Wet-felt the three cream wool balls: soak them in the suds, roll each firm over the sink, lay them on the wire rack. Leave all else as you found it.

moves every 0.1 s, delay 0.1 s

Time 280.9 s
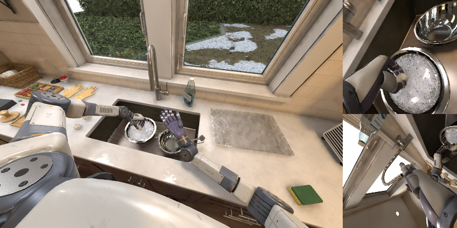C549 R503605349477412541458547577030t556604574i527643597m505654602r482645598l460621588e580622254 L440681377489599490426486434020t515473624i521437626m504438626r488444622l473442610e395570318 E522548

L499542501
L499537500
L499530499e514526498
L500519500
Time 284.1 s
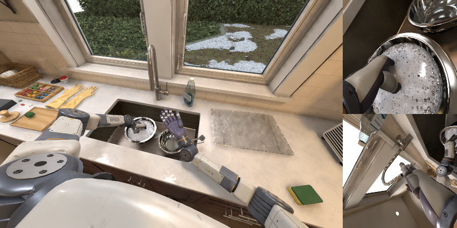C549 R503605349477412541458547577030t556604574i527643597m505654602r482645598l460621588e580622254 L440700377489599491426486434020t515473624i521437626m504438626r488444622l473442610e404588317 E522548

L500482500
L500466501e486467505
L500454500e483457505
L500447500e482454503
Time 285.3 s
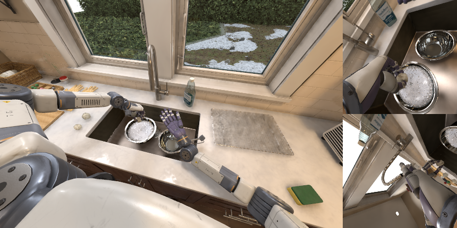C549 R503605349477412541458547577030t556604574i527643597m505654602r482645598l460621588e580622254 L447645370492599493423489437020t515473624i521437626m504438626r488444622l473442610e384555309 E522548

L523439479501505497500
L524440478501505497500
L526441477501505497500
L533447477501505497500
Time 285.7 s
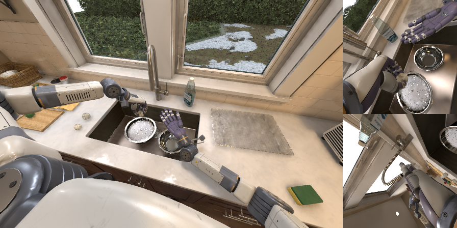C549 R503605349477412541458547577030t556604574i527643597m505654602r482645598l460621588e580622254 L456621361495600496418494443020t515473624i521437626m504438626r488444622l473442610e378552300 E522548

L541457478501505497500
L550471480501505498500e517488523
L555485483501504498500e524487532
L558496485501504498500e531485537
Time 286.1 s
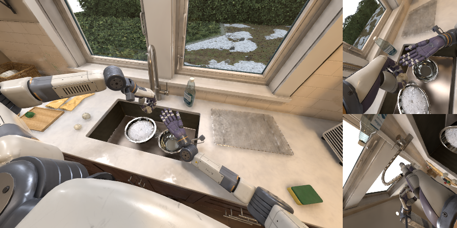C549 R503605349477412541458547577030t556604574i527643597m505654602r482645598l460621588e580622254 L474605353498600499414497448020t515473624i521437626m504438626r488444622l473442610e380550303 E522548

L558504486500503498500e536489539
L550509488500503498500
L540513490
L523519494501501499500
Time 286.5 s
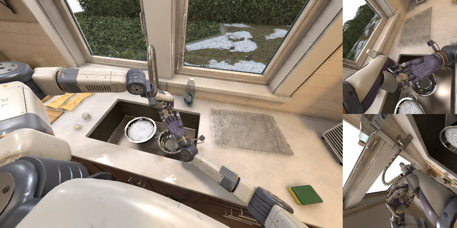C549 R503605349478412541458547577030t556604574i527643597m505654602r482645598l460621588e580622254 L495607348500600499412499452020t515473624i521437626m504438626r488444622l473442610e392545317 E522548

L510523498
L502523499
L500519500
L500512500t500501500i500498500m500497500r500495500l499495500
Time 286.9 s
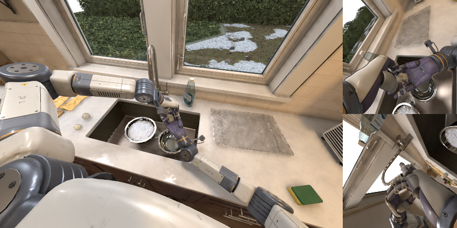C549 R503605349477412541458547577030t556604574i527643597m505654602r482645598l460621588e580622254 L499616346500600500412500452020t515473624i521437626m504438626r488444622l473442610e398548323 E522548

L500505500t500506500i500491500m500490500r500491500l499488501
Lt500509500i500487500m500487500r500480500l499485501
Lt500509500i500489500m500489500l500485500
Lt500505500l501489499
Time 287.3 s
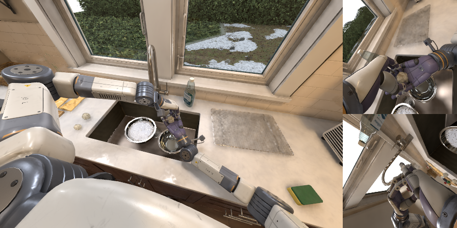C549 R503605349477412541458547577030t556604574i527643597m505654602r482645598l460621588e580622254 L499618347500600500412500452038t515480625i521427626m504427626r488429622l472429611e398549323 E522548

Lr500496500
hold
hold
hold
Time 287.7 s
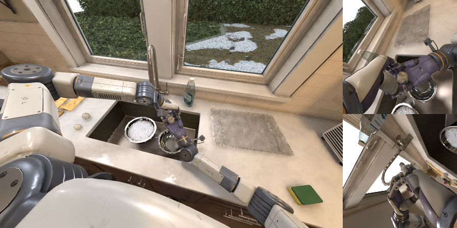C549 R503605349477412541458547577030t556604574i527643597m505654602r482645598l460621588e580622254 L499618347500600500412500452046t515484624i521423626m504423626r488423622l473420610e398549323 E522548

L500499500
L500494500
L500488500
L501479501
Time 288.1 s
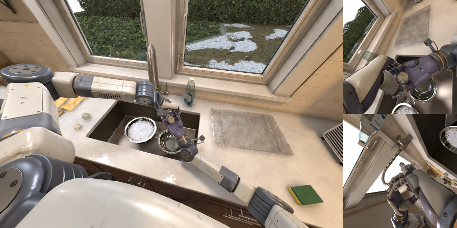C549 R503605349477412541458547577030t556604574i527643597m505654602r482645598l460621588e580622254 L499616347500600500412500452046t515484625i521423626m504423626r488422622l473420610e398549323 E522548

L502474501e498486498
L502476501
L501482500
L500491500
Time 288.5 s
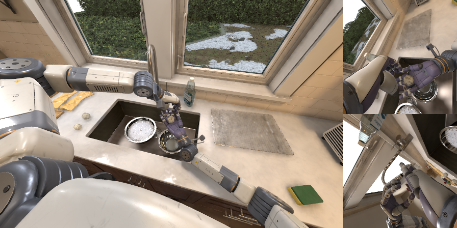C549 R503605349477412541458547577030t556604574i527643597m505654602r482645598l460621588e580622254 L500607347500600500412500452046t515484625i521423626m504423626r488422622l473420610e398544322 E522548

hold
L500500500
hold
hold
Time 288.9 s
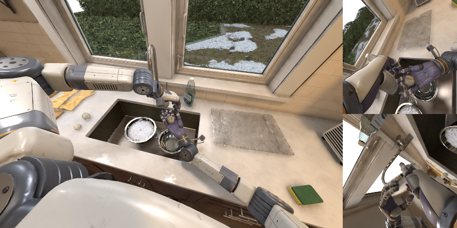C549 R503605349477412541458547577030t556604574i527643597m505654602r482645598l460621588e580622254 L500605347500600500412500452046t515484625i521423626m504423626r488422622l473420610e398543322 E522548

Lt504498500i500496500m500499500
Lt529483498i501478498m500488502r500495500l500499500
Lt549461486i503459490m500467501r499483500l497493499
Lt547442468i505446476m500439486r496452491l493480494
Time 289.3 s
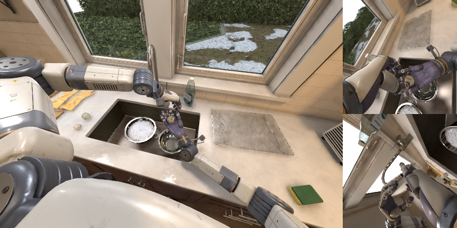C549 R503605349477412541458547577030t556604574i527643597m505654602r482645598l460621588e580622254 L500605347500600500412500452048t534475625i522409625m504415628r488419622l473420610e398543322 E522548

Lt519435456i504458475m500440475r496448484l489465482
Lt489447462r497460480l491469481
Lt486472479i501491491l495481485
Lt493490492m501495495r499490491l498492493
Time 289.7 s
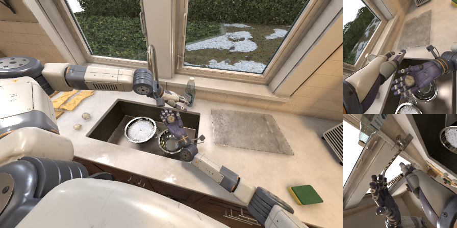C549 R503605349477412541458547577030t556604574i527643597m505654602r482645598l460621588e580622254 L500605347500600500412500452032t563402578i526359600m504349605r483363605l461384592e398543322 E522548

Lt495497498r499494494l499495495
L499504499501500498500t496498500
L497510496503500493500
L495518493506500488500
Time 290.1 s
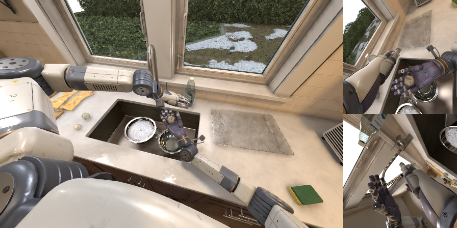C549 R503605349477412541458547577030t556604574i527643597m505654602r482645598l460621588e580622254 L500606347502600501412502452030t556396574i527357597m505346602r482356598l460377586e397544322 E522548

L492523490509500485500
L492526488510500483500t501500500
L492526487509500482500
L494522489508500485500t499500500
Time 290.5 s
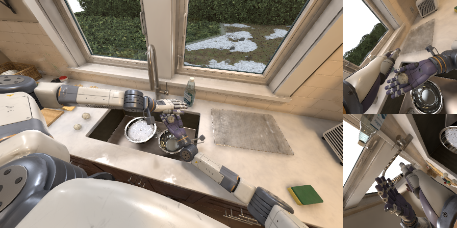C549 R503605349477412541458547577030t556604574i527643597m505654602r482645598l460621588e580622254 L498615343523597512415526454030t557396574i527357597m505346602r482356598l460377586e389552314 E522548

L495519492507500488500t497499500
L497516494506500490500t496499500
L496516494506500490500t499500500
L496516494506500490500
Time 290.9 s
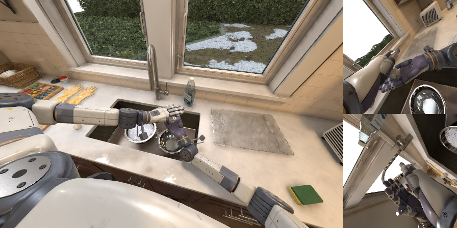C549 R503605349477412541458547577030t556604574i527643597m505654602r482645598l460621588e580622254 L497622340539590521421544457029t553395574i527357597m505346602r482356598l460377586e382561307 E522548

L496520493505500490500
L496525494505500491500t501500500
L497528494504500493500
L498525496
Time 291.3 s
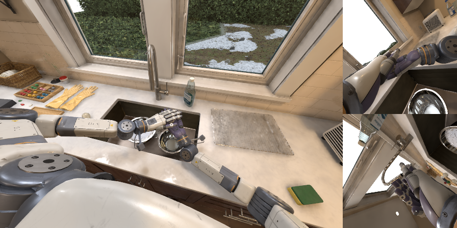C549 R503605349477412541458547577030t556604574i527643597m505654602r482645598l460621588e580622254 L496630338550582527428557460029t555396574i527357597m505346602r482356598l460377586e380571301 E522548

L503517502
L511508511
L508502518
L491501525e499500498
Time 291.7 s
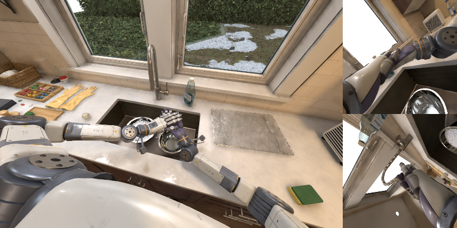C549 R503605349477412541458547577030t556604574i527643597m505654602r482645598l460621588e580622254 L498636340552581528429559461029t555396574i527357597m505346602r482355597l460377586e382578300 E522548

Rm499499500 L475501518m499501501e490493488
L471501498e485485484
L483501477e488487487
L504500464e496496495
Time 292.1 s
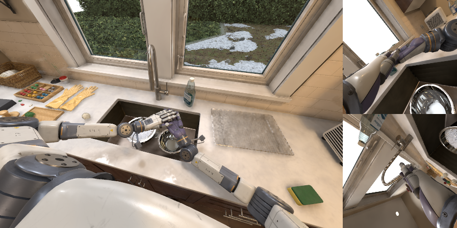C549 R503605349477412541458547577029t556604574i527643597m504653602r482645597l460621588e580622254 L490636344552581528429559461029t555396574i527357597m504346601r482355598l460377586e380576297 E522548

Rl500502497 L522501469m500502501l500501501
L530501487l500500499
L524501510l500500499
L507501530m500499500l500501500
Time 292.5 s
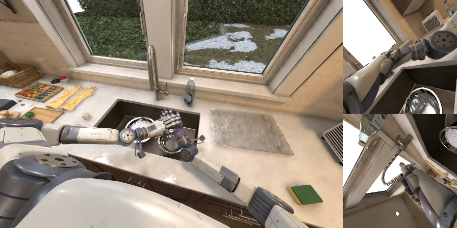C549 R503605349477412541458547577029t556604574i527643597m504653602r482645597l461621588e580622254 L497636336552581528429559461028t555396574i527357597m504348602r482354596l460379588e380578297 E522548

Rm501501500 L489501534
L477500522r501501502l500497496
L472501507m500501501r501500500l499496495
Rl500502498 L480501486l499496495
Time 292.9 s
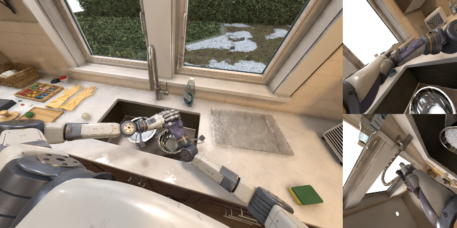C549 R503605349477412541458547577030t556604574i527643597m505654601r482645598l461621588e580622254 L493636346552581528429559461030t555396574i527357597m504346601r482355598l461380589e381580297 E522548

Rm500499501l499502497 L493501469m501501501
Rm500499501 L512500465
L527501473r499500500
L528501497l500497496
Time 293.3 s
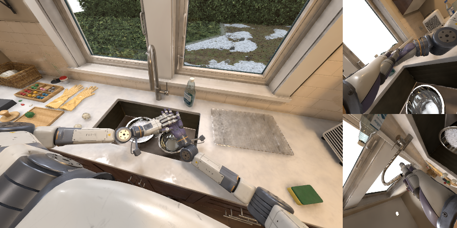C549 R503605349477412541458547577029t556604574i527643597m505653602r482645597l460621588e580622254 L493636336552581528429559461029t555396574i527357597m505346601r483355597l460379588e378577293 E522548

Rl500502497 L519501519r500501501l500498497
L498501532m499500500r501501502
L481501533r501501502
L473501516
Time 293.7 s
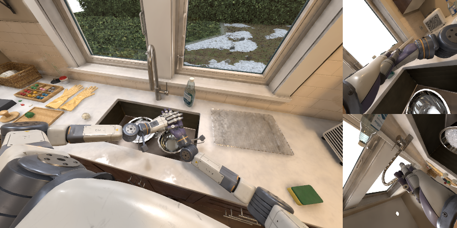C549 R503605349477412541458547577029t556604574i527643597m505653602r482645598l460621588e580622253 L497636343552581528429559461029t555396574i527357597m505346601r482355597l461380588e382582297 E522548

Rm499500500 L475501495r500501500
L485501479r500500499e488498477
L501501470e494491495
L515501468e500490510
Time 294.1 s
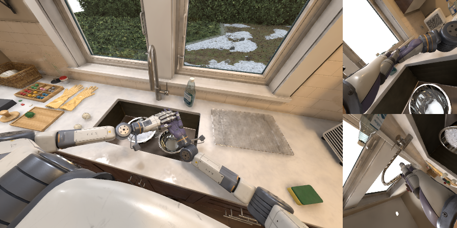C549 R503605349477412541458547577029t556604574i527643597m504654602r482645597l460621588e580622254 L490636342552581528429559461030t555396574i527357597m504346601r482356598l460379588e378583289 E522548

Rl500502497 L525501481m500502502l500498496e510501519
Rm501500500 L527501499m500502502r500500501l500497496e515510521
L515501521m500500501l499498497e513508517
L498501534m500499499r501502503e506504507
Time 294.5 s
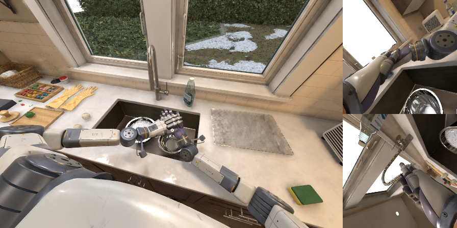C549 R503605349477412541458547577029t556604574i527643597m504654602r482645597l460621588e580622254 L498636336552581528429559461029t555396574i527357597m504348603r482353595l461379588e380583294 E522548

L482501530r501503503e496503490
L472501516l500498497e489506475
L474502493m500501500r500500499e486503470
Rm499499501 L485502473e487498475
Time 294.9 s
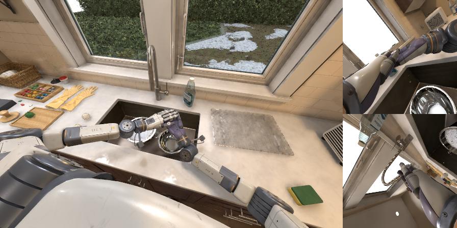C549 R503606349477412541458547577030t556604574i527643597m505654601r482645597l460621588e580622254 L492636346552581528429559461029t555396574i527357597m504347603r483356599l461380588e380585292 E522548

L506501465
Rm499499501 L523502469m500500498
L528502490m500500498l499497496
Rm501500500 L523502512m500500497l499498497
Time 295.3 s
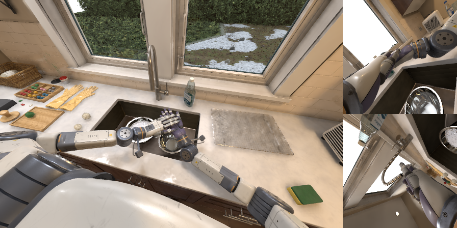C549 R503605349477412541458547577029t556604574i527643597m504653602r482645597l460621588e580622254 L495636335552581528429559461028t555396574i527357597m504349605r482355596l461379588e378583289 E522548

L513501518m500497494
Lm500495491r500501502
L501501501m500498498
Lm500502504
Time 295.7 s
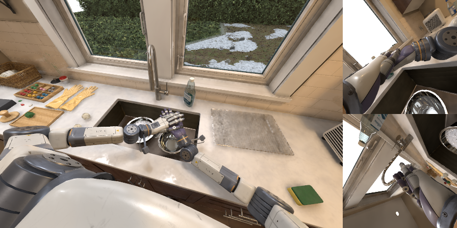C549 R503605349477412541458547577029t556604574i527643597m505653602r482645598l460621588e580622254 L500636339552581528429559461030t555396574i527357597m504345598r482354596l460380588e383586295 E522548

Lm500502504r501502503
L496501505m500501502
Rm499501500 L485501519
L475501524
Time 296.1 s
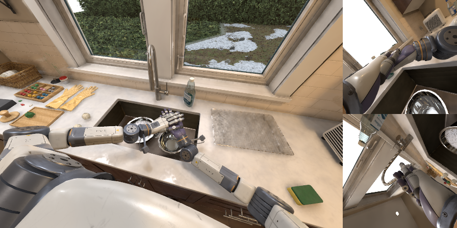C549 R503605349477412541458547577029t556604574i527643597m505653602r482645598l460621588e580622254 L499636341552581528429559461029t555396574i527357597m504346602r482355597l460380588e382586295 E522548

L469501510
L475501488r500500499
Rm500499500 L493501468r500499499
L513501465m500502502
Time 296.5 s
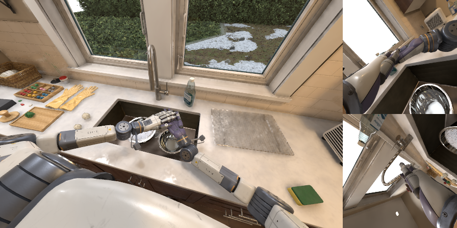C549 R503605349477412541458547577030t556604574i527643597m504654602r482645597l460621587e580622254 L490636342552581528429559461030t555396574i527357597m504345600r483356599l460380588e378585287 E522548

Rm500499500 L527501477m500502503l500497496
L528501499m500502502r500501501
Rm500500501 L515502522m500500501r501503503l500498497
L497502533m500500499r501502502
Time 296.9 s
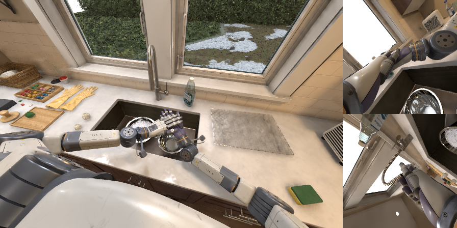C549 R503605349477412541458547577029t556604574i527643597m504653602r482645597l460621588e580622254 L498636336552581528429559461029t555396574i527357597m504348603r482353596l460379588e380586291 E522548

L479501529r501502502l500501500
L470500514l500498497
Rm501499501 L474502489
L491502471m499501499r500499499
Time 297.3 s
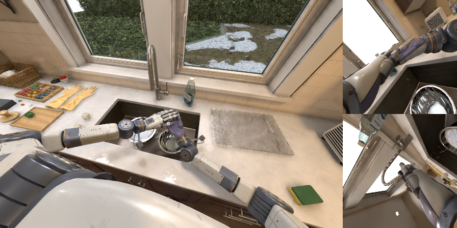C549 R503606349477412541458547577030t556604574i527643597m504654601r482645597l460621588e580622254 L491636345552581528429559461029t555396574i527357597m504347603r483356598l461380589e380586290 E522548

Rm501499501 L512502464m500501499
L525502474m500500498l499497496
L528502497m500500498
Rm499500500 L518502519m500500497r500501501l499498497
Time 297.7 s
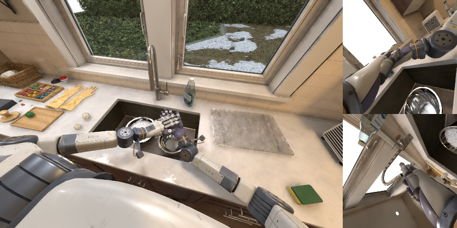C549 R503605349477412541458547577029t556604574i527643597m505653602r482645597l460621587e580622254 L496636335552581528429559461028t555396574i527357597m504348604r482354596l461379588e378587287 E522548

L499501533m500497494
L481501531m500496492r500502502
L470500515m500498495
L473501492r500500501
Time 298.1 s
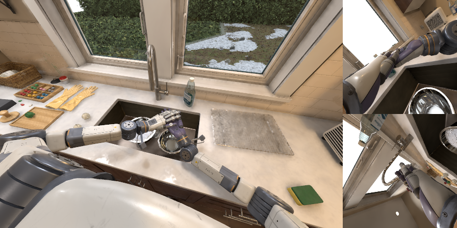C549 R503605349477412541458547577029t556604574i527643597m504653602r482645598l460622587e580622254 L494636345552581528429559461030t555396574i527357597m505344596r482356598l460380588e381587292 E522548

L490501471l500497496
L509500465m500501502
L526500473m499501503l501497496
Rl500502497 L529501493m500501503r501501501
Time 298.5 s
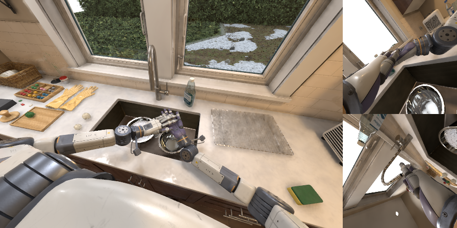C549 R503605349477412542458548577029t556604574i527643597m504653602r482645597l460622587e581622254 L492636336552581528429559461030t555396574i527357597m505345597r481354596l460379587e378586284 E522548

Rl500502497 L519501517m500502505r502502501l500501500
L502502531m500502504
Rl500502498 L482501532m500501502r502501500l500501501
Rm501500500 L471501518r501501499l499496495
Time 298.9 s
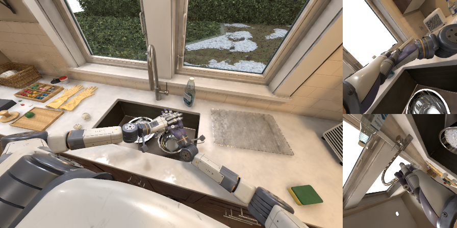C549 R503605349477412541458547577029t556604574i527643597m504653602r482645597l461621587e580622253 L497636343552581528429559461029t555396574i527357597m504347602r483356600l461381590e382588291 E522548

L473501493r500501500
L487501473r499501500l499496495
Rl500500499 L508501464r499496495
Rl500498502 L523501471m500501502
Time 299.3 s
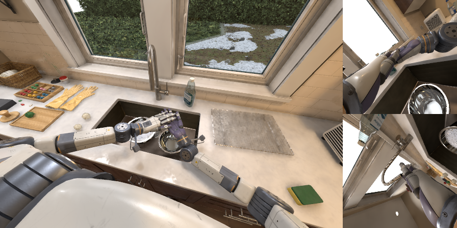C549 R503605349477412541458547577029t556604574i527643597m505653602r482645597l460623585e580622254 L490636340552581528429559461030t555396574i527356597m504346600r483361604l461379588e378587285 E522548

Rm499500500l500500499 L529501491m500502503r500495493
Rl500500499 L522501514r502500499
Rl500500499 L504502531m500501501r503499498
L485502533r503499497
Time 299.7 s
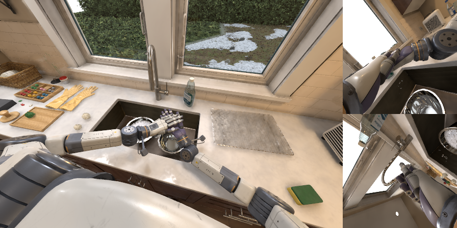C549 R503606349477412542458548577029t556604574i527643597m504653602r482645597l461620589e580622254 L499636339552581528429559461029t555396574i527357597m504347603r481357600l461379588e381590289 E522548

Rl499503496 L471502518r502499497
Rl499504495 L471501497m500500501r500497495
Rl499504495 L485501474r499501500l499498496
Rm501500500l500504495 L505501465r499497496l499497496
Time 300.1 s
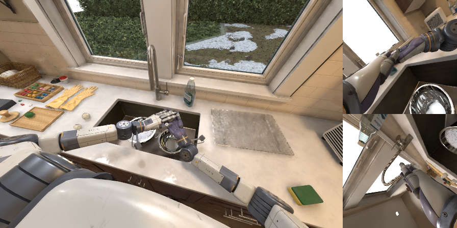C549 R503605349477412541458547577029t556604574i527643597m504654602r482645597l460620588e580622254 L490636344552581528429559461030t555396574i527356596m504345601r484358601l460379588e379587287 E522548

Rl500503495 L523502470m500502502l500497496
Rl500502496 L529502488m500502502l500498495
Rl500500499 L522502513m500503502r501497496l500501500
Rm499500500 L506502529m500502502r502500499l500500499
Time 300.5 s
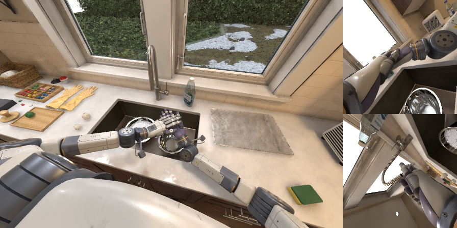C549 R503606349477412542458547577029t556604574i527643597m505654602r482645597l460622587e580622254 L497636336552581528429559461029t555396574i527357597m504346602r481356599l460377585e379590286 E522548

Rl500499500 L486501533r502500498
Rl500499500 L475501526r501500498
Rl499503496 L481501514r500496495
Rm500499501 Lr499497496
